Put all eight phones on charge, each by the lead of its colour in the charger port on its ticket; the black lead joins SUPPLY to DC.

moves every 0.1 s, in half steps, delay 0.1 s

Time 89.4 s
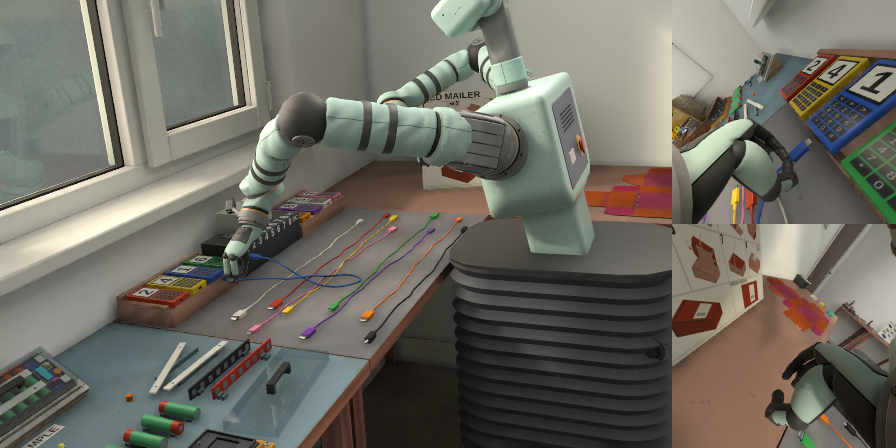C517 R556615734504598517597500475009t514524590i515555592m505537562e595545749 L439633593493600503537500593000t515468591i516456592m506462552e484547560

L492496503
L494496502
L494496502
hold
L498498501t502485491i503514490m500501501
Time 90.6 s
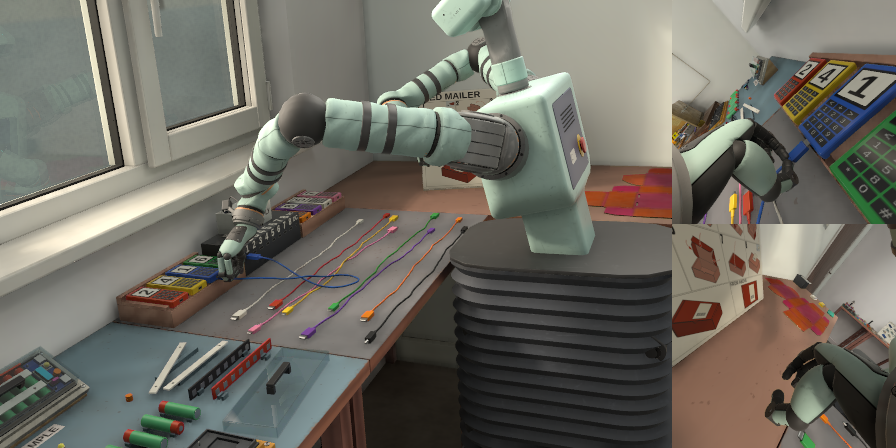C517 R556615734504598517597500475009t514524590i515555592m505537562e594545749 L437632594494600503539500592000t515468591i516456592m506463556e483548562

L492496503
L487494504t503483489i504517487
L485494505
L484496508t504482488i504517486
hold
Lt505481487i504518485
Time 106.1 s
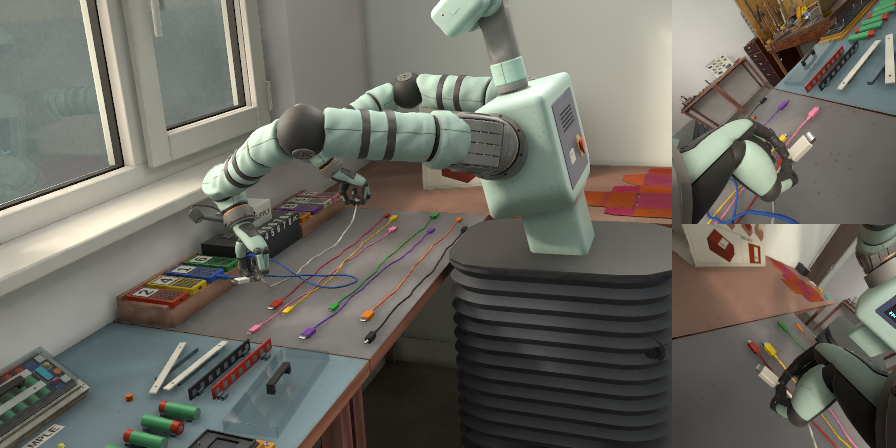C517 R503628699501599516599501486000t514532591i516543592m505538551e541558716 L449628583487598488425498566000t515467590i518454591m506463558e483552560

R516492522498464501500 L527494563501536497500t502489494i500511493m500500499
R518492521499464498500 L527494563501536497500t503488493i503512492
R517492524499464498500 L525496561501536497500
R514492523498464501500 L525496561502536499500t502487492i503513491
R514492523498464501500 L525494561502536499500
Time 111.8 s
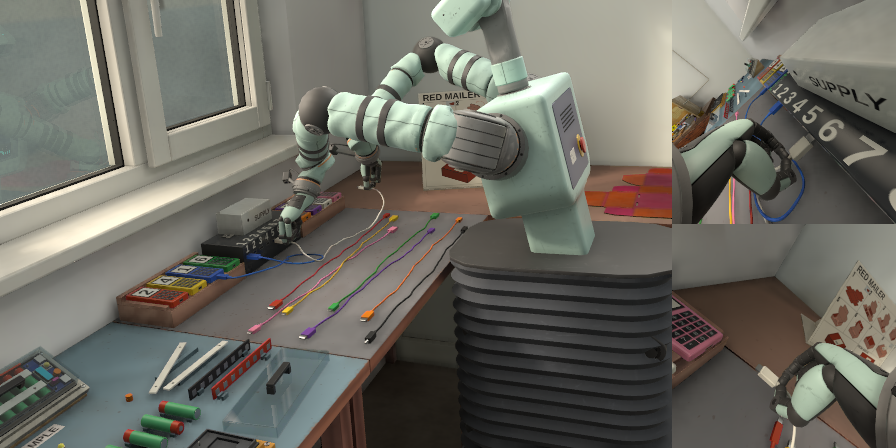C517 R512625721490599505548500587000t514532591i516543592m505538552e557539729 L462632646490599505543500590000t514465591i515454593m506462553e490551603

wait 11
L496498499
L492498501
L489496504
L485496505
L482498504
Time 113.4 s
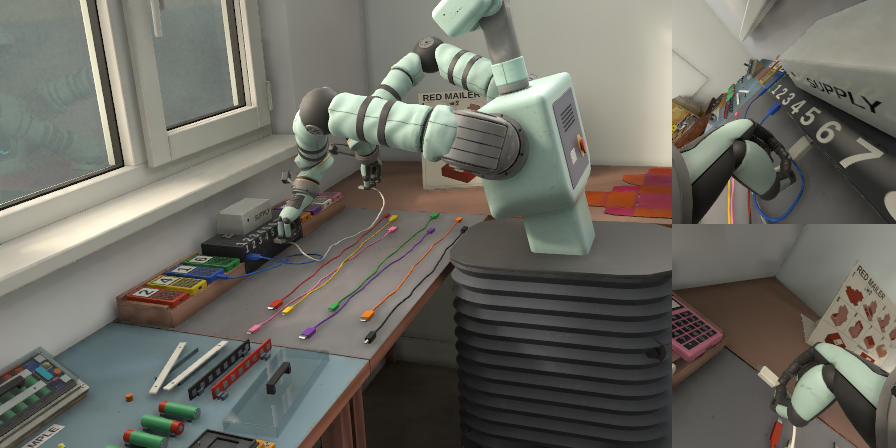C517 R512624721490599505548500587000t514532591i516543592m505538552e557540729 L462632647490599505543500590000t513465591i515454593m506462553e490551604

L482498504
L482498504
hold
L484500503
hold
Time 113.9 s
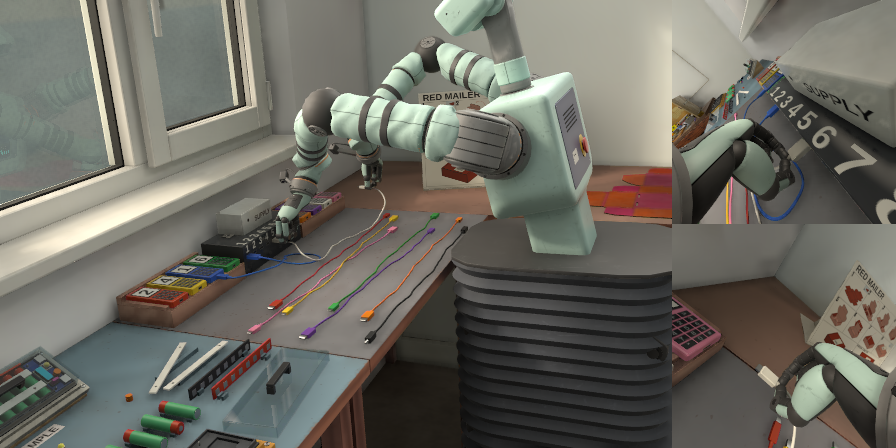C517 R513624721490599506549500587000t514532591i516543592m505538552e557540729 L461632647490599505543500590000t513464591i515454593m506462553e490552605

hold
hold
hold
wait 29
L491498499t508474476i508527473
L499498496t505484487i504518484m500501503
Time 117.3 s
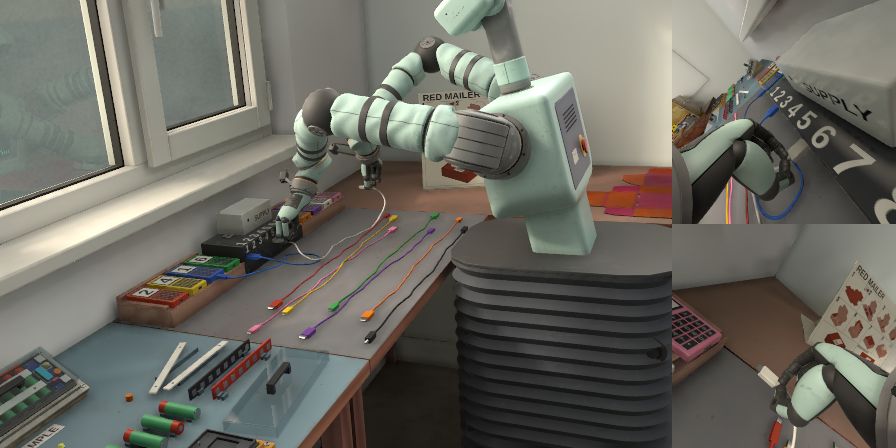C517 R512624721490599505549500587000t514532591i516543592m505538552e557540729 L461632647490599505543500590000t512464591i515454593m506462553e490552605

L503500495t503501497i501501496m500500505
Lt502511501i499492499m500502507
Lt502512501i499490499m500501506
L505492496t501512501i498489500m499500505
L513476494t500505500i499496500
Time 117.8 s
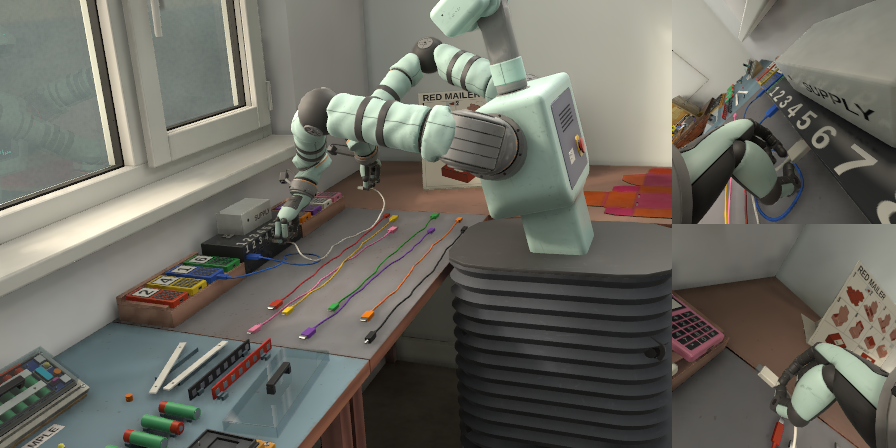C517 R512625722490599505548500587000t514532591i516543592m505538552e557539729 L461632647490599505543500590006t515474591i515447591m506464561e490551604

L517458488500498500500t500501499
R499498496 L516458473500488500500
R493498492 L512466460500476500500t500499500i500501500
R490498491 L505482452500470500500i500501500e489498474
R490498491500498500500 L502494449501466502500e486508471
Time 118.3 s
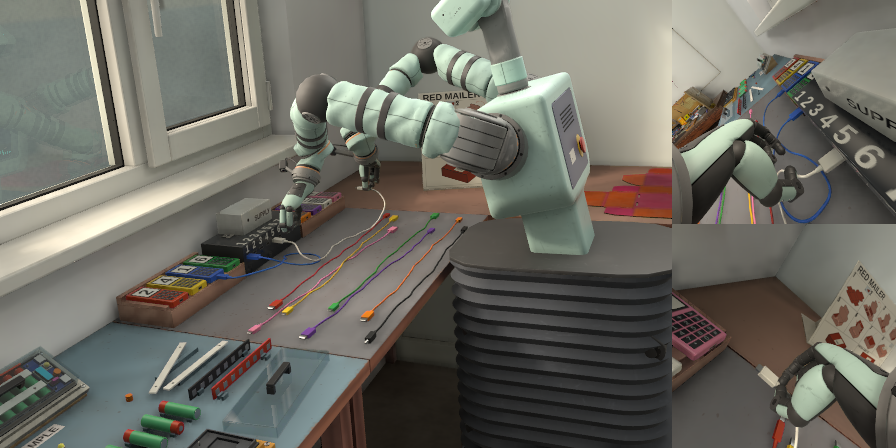C517 R511625721490599505549500587000t514532591i516543592m505538552e556540728 L464624640489599504532500595010t515477590i514444591m505464562e489544599

R492500490 L500500449501464502500
R492498490 L500500449498464501500
R492498490 L500500451498464501500
R492498490500498500500 L500500451501464502500
R490498491 L500500449501464502500
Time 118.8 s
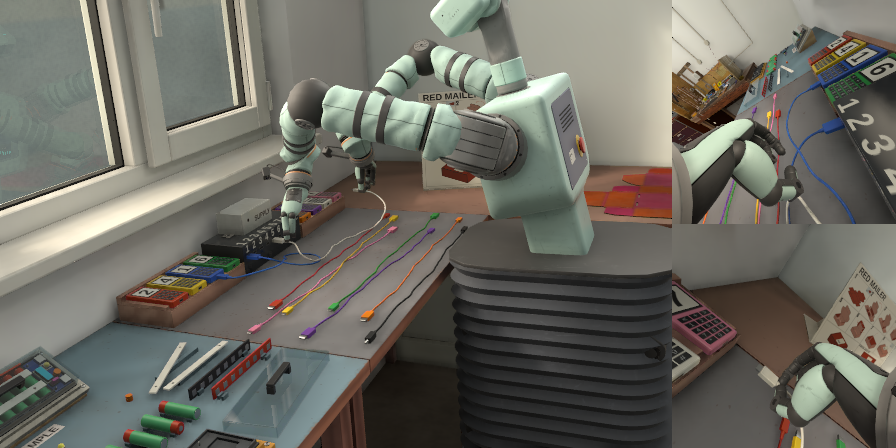C517 R508625718490599505548500588000t514532591i516543592m505538552e554541726 L463624627487599500498500600010t515476590i514444592m505464562e486545590

R490498491 L500500449498464501500
R492500490 L500500451498466501500
R492500490500498500500 L499500452500466500500
R492498490 L500500451500464500500
R492498490501498502500 L500500451499464503500
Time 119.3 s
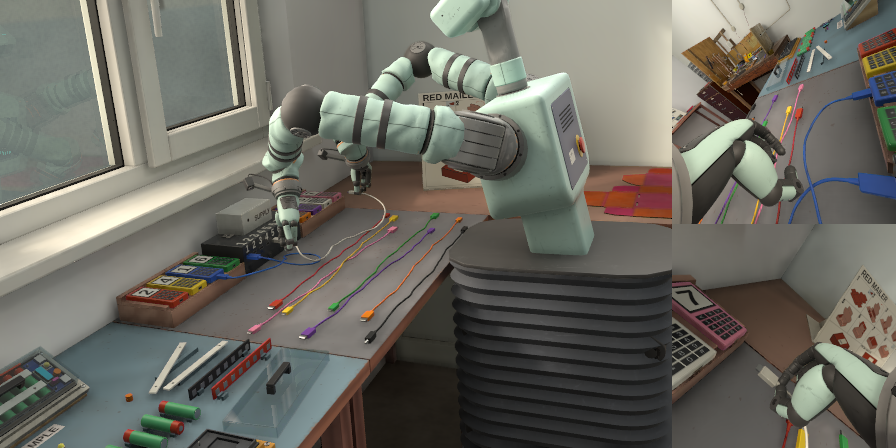C517 R505626716491599505546500589000t514532591i516543592m505538552e551541724 L463625613487599496465499594010t515476590i514444592m505464562e484547579

R493498492 L500500451499466503500
R491498492 L500500451500466500500
R490498491500498500500 L500500451498466501500
R492500490 L500500451498464501500
R493500492 L499500452498464501500
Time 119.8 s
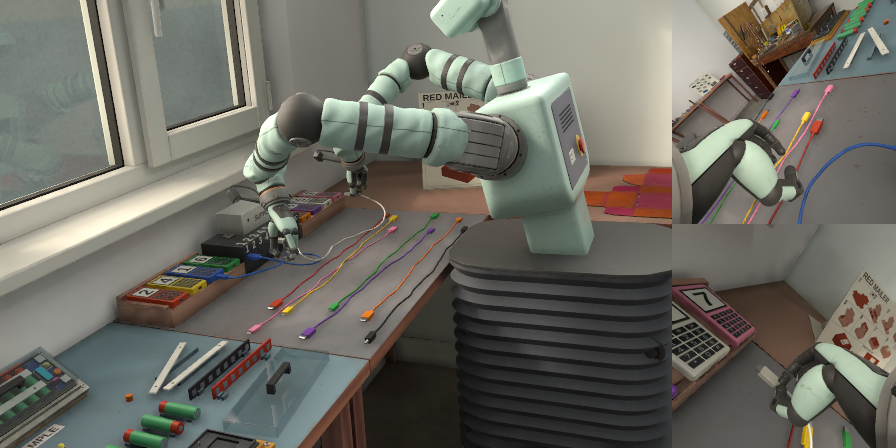C517 R502626713490599505545500589000t514532591i516543592m505538552e549542722 L462626599488599490436500576010t515476590i514444592m505464562e483548567

R493498492 L499500452499466503500
R491500492500498500500 L500504451499466503500
R487504494 L501508453498466501500
R482512498 L501522460500470500500
R479518501 L500536468500476500500
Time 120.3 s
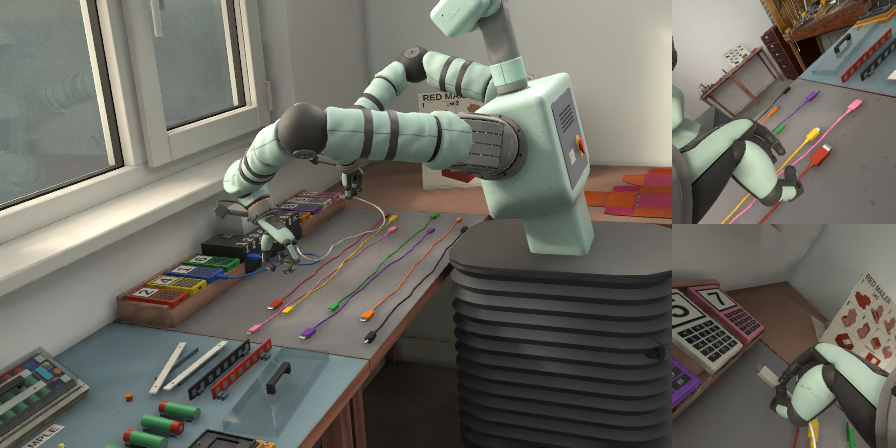C517 R499628712490599505544500590000t514532591i516543592m505538552e547544719 L461628586491599486414499551010t515476590i514444592m505464562e484551556

R479520507 L500540481500486500500
R484518508 L502536493
R492512507 L504522501
R497504503 L503508503
L503500501
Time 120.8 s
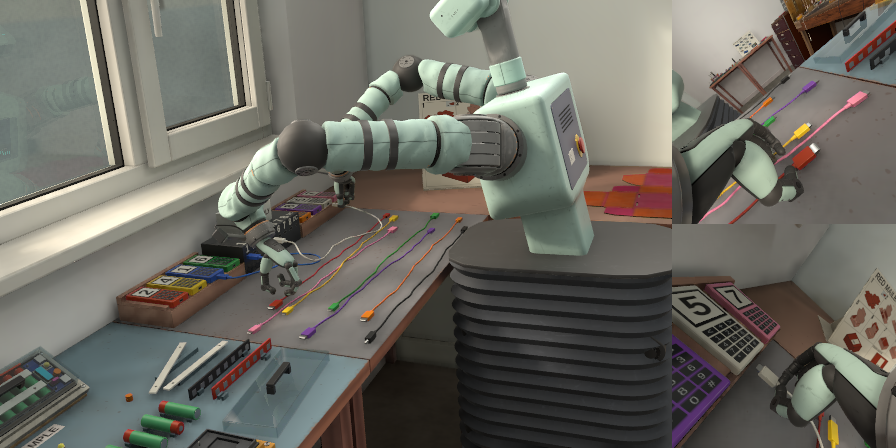C517 R494633713491599505544500590000t514532591i516543592m505538552e543549717 L461638583492599485410499543010t515476590i514444592m505464562e483558553

hold
hold
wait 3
L503494503
hold
hold
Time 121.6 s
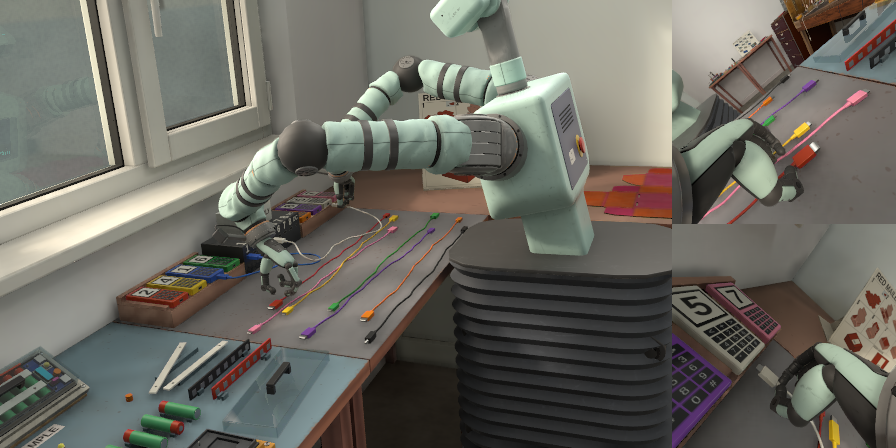C517 R494633713490599505544500590000t514532591i516543592m505538552e543549717 L461638583492599485410499543010t515476590i514444592m505464562e483558553

hold
L504498501
hold
hold
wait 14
R500494506497498497500
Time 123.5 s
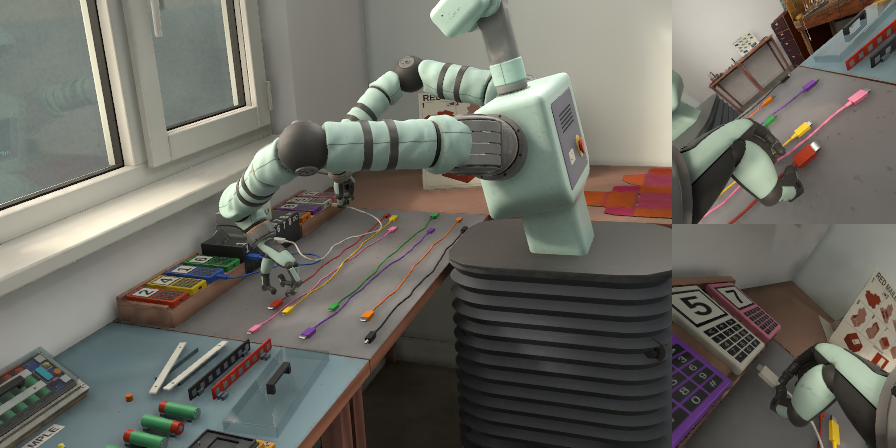C517 R494633713490599505544500590000t514532591i516543592m505538552e543549717 L461638583492599485410499543010t515476590i514444592m505464562e483558553

R496492512495498491500
R495494510
R496498506
R496498506
R497496503
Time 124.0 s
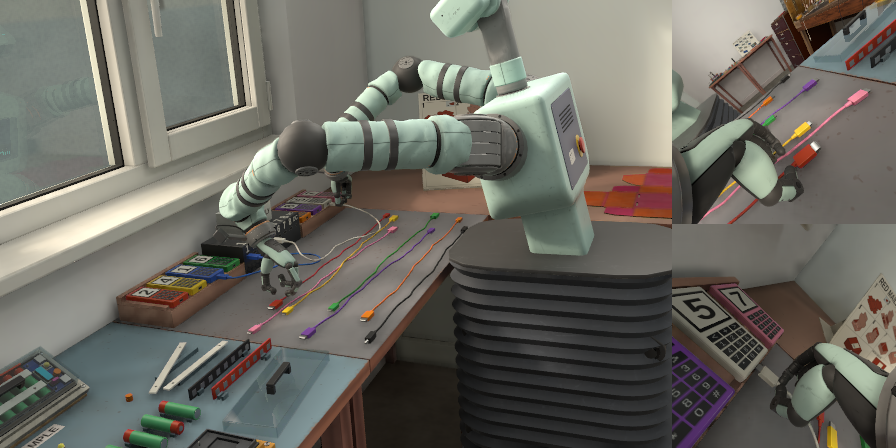C517 R492632715494600503544500590000t514532591i516543592m505538552e543549716 L461638583492599485410499543010t515476590i514444592m505464562e483558553

R497496503t503518489i504484487
Rt504520486i505481484
Rt505523484i506479481
Rt505525481i506477478
Rt506527478i507476475
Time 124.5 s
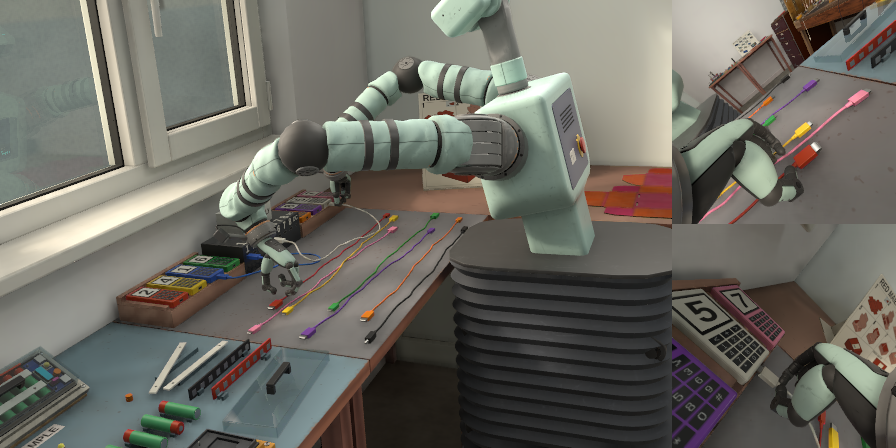C517 R492632715494600503544500590000t513532591i516543592m505538552e543550716 L461638583492599485410499543010t515476590i514444592m505464562e483558553

Rt507529474i508475471
hold
hold
R495496504i508474471
R489496506
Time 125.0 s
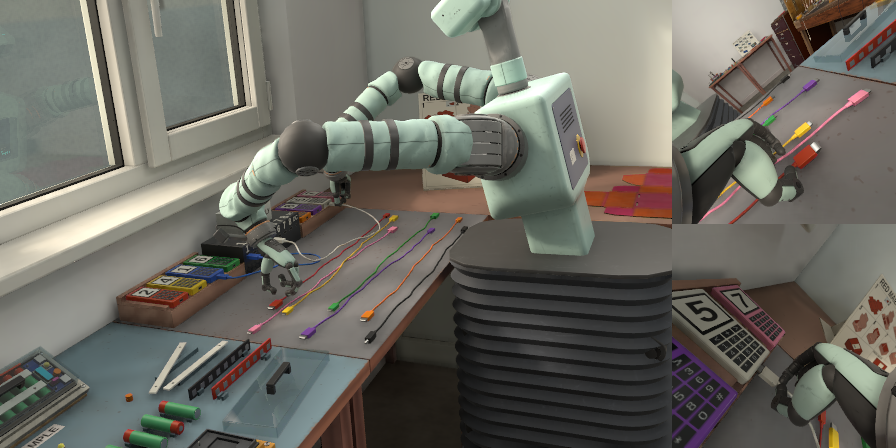C517 R492632715494600503543500590000t513533591i516543593m505538553e543550716 L461638583492599485410499543010t515476590i514444592m505464562e483558553

R486498509
R484498510
R485498505500500500500
Rt509525477i508474473
Rt508523480i507475476
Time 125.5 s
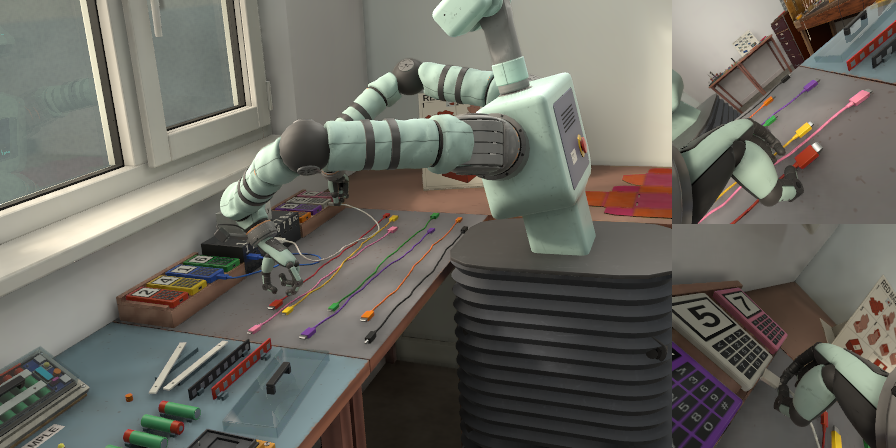C517 R490632716495600503544500590000t511535591i516544593m505538553e542551715 L462638583492599485410499543010t515476590i514444592m505464562e483558554

R491496503t507521483i506477479m500500501 L498498501
Rt507519485i505478482
Rt507517488i505481485m500500502
Rt506514490i504483487
Rt505511493i503485490m500499503
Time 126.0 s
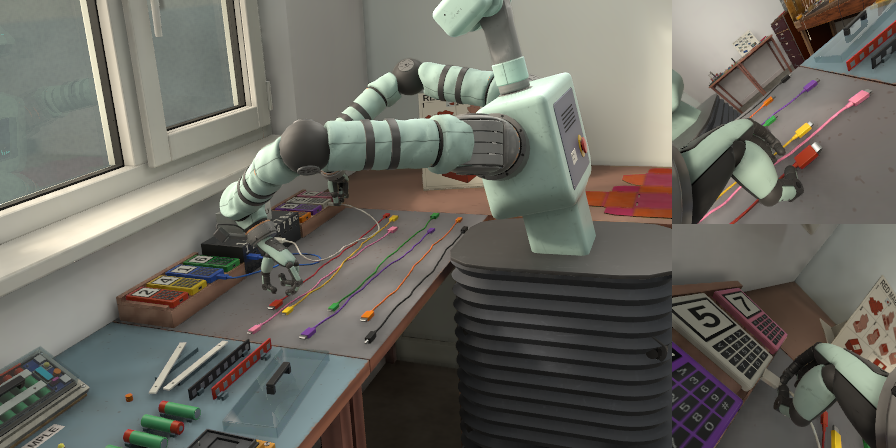C517 R490632716495600503544500590000t511534591i516544593m505538554e542551715 L462638583492599485410499543010t515476590i514444592m505464562e483558554

R492496503t505510494i503487491m500500502
R497496499t505506496i502492494m500499503
R503498497t504497499i500503498m500499503
R505498496t503491501i499510499m500498504
Rt503491500i499511499
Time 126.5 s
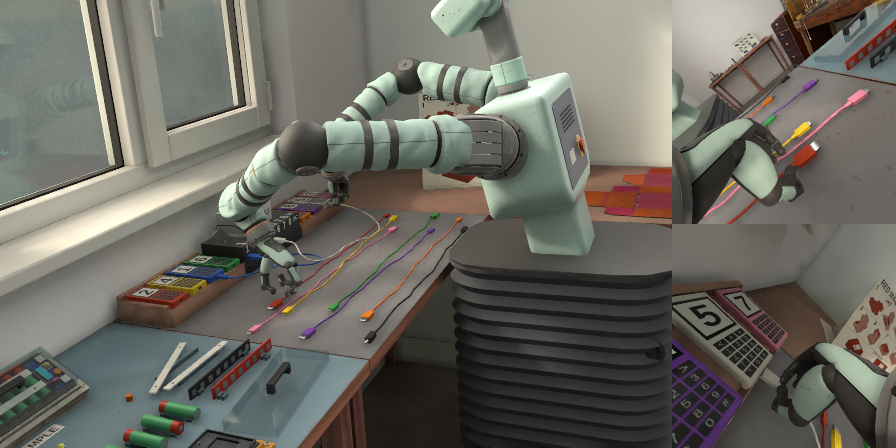C517 R490632715494600503544500590000t513532590i516546592m506536558e542550716 L461638583492599485410499543010t515476590i514444592m505464562e483558554

R504494499t502491500i499510500m500500502
R508488499t500496499i499504500m500501503
R516470497t500499500i500501500
R524452496500504500500i500499500
R540454501501516502500t500501500e521474518
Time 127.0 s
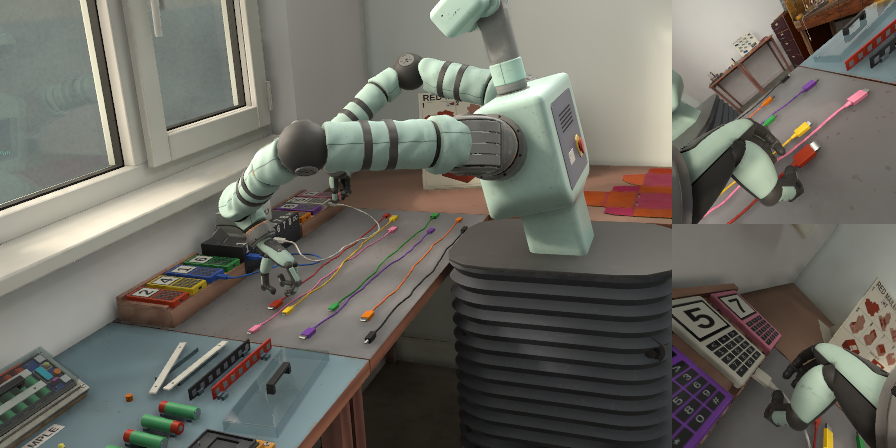C517 R492628715494600503544500590010t515523590i514556591m506536562e543548716 L461638583492599485410499543010t515476590i514444592m505464562e483558553

R556466509501528502500e527484529
R560480516501534502500
R560490520501536502500
R560492520503536501500
R561492519502536499500
